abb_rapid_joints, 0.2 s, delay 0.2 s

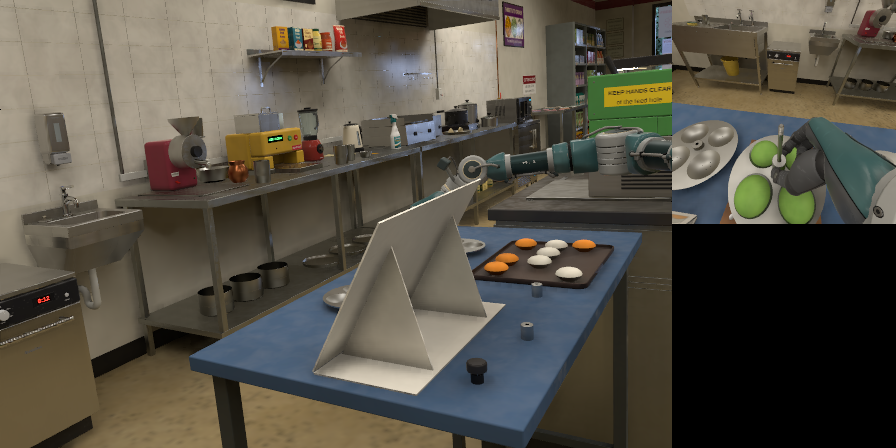R joints 90 51 -96 66 -76 39 -151, 729 -267 93, 9 52 -85, 98 -18 0, 8, tips 16 29 124, 16 60 125, 7 45 63, -10 43 56, -22 42 51. Torso joints 633. Base. Camera 63 1018 440, 56 -80 -20, -83 -55 -9
MoveAbsJ [90.1,51.3,-95.8,65.7,-75.5,38.6,-150.7], vmax, fine, tool0;
g_MoveTo 8.1;
Set_thumb [16.2,29.2,124.3];
Set_index [16.1,59.7,125.4];
Set_middle [6.7,44.9,62.7];
Set_ring [-10.4,42.8,55.8];
Set_little [-22.1,42.2,50.9];
Set_torso [633.3];
Set_base [0.0,0.0,0.0];

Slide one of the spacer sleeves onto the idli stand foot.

MoveAbsJ [88.3,51.2,-95.6,65.5,-75.5,37.0,-151.4], vmax, fine, tool0;
g_MoveTo 0.0;
Set_thumb [16.7,41.4,120.8];
Set_index [17.7,48.9,121.8];
Set_middle [6.7,45.0,62.8];
Set_ring [-10.6,43.1,55.8];
Set_little [-21.8,42.3,50.8];
